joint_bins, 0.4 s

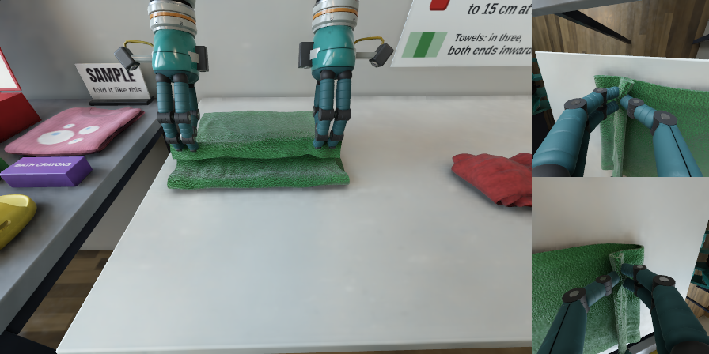R joints 84 28 -72 55 96 -98 -138, 499 -95 876, -35 0 -94, -94 -2 35, 0, tips 0 -9 145, 12 7 147, -12 9 147. L joints 85 33 -78 58 -78 95 42, 495 126 872, -36 1 -93, 93 1 -36, 0, tips 0 8 145, 12 -8 146, -12 -8 147. Torso joints 483. Base. Head 0 40. Camera 194 0 1048, 76 0 -64, 0 -100 0

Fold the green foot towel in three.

128 127 128 126 128 128 127 0 128 128 128 128 128 128 128 128 128 128 127 128 127 128 128 128 0 128 128 128 128 128 128 128 128 128 128 127 128 128 128 128
